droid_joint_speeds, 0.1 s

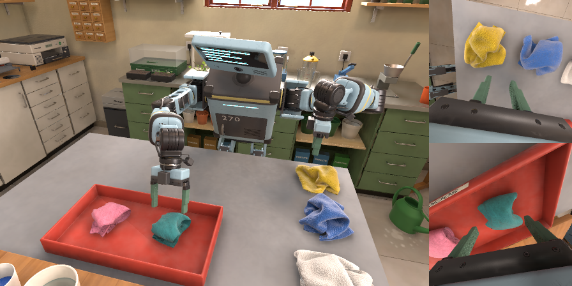R joints 127 11 -81 43 75 -74 -135, 779 -135 890, 43 7 -90, 18 97 15, 99. L joints 152 57 -94 104 -70 105 -45, 482 311 994, -1 0 -100, 100 -7 -1, 40. Torso joints 286. Base. Camera 1348 124 1476, -85 -18 -50, -22 98 2

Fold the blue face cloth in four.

[0.12, 0.11, 0.11, 0.24, 0.08, -0.34, 0.40, 0.13, 0.00, 0.00, 0.00, 0.00, 0.00, 0.00, 0.00, 0.64, 0.000, 0.000, 0.000, 0.00]
